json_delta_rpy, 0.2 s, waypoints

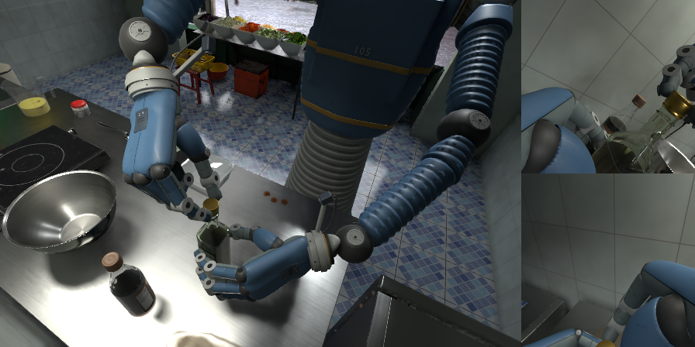R 923 -102 305, -12 51 -85, 98 21 -2, 11, tips 26 49 197, 29 101 200, 11 72 102, -19 69 90. L 920 -93 144, -7 -94 -34, -100 7 0, 55, tips 27 -36 197, 37 -117 200, 7 -117 199, -22 -116 194. Camera 1167 117 708, -64 -30 -71, -48 88 7

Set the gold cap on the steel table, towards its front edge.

{"right": {"position": {"x": -0.4, "y": -0.1, "z": 0.9}, "rotation": {"roll": 0.4, "pitch": -0.5, "yaw": 2.1}, "grip": 0.00, "thumb": {"thumb_x": 1.9, "thumb_y": 17.5, "thumb_z": -5.0}, "index": {"index_x": 2.6, "index_y": -17.4, "index_z": -5.0}, "middle": {"middle_x": 0.0, "middle_y": -0.6, "middle_z": 0.4}, "ring": {"ring_x": 0.0, "ring_y": -0.8, "ring_z": 0.3}}, "left": {"position": {"x": 0.1, "y": 0.1, "z": -0.2}, "rotation": {"roll": 0.2, "pitch": -0.1, "yaw": -0.1}, "grip": 0.26, "thumb": {"thumb_x": 2.5, "thumb_y": -35.3, "thumb_z": -9.7}, "index": {"index_x": -0.4, "index_y": 21.8, "index_z": -4.4}, "middle": {"middle_x": 0.2, "middle_y": 9.1, "middle_z": -2.1}, "ring": {"ring_x": 0.2, "ring_y": 3.4, "ring_z": -1.2}}}
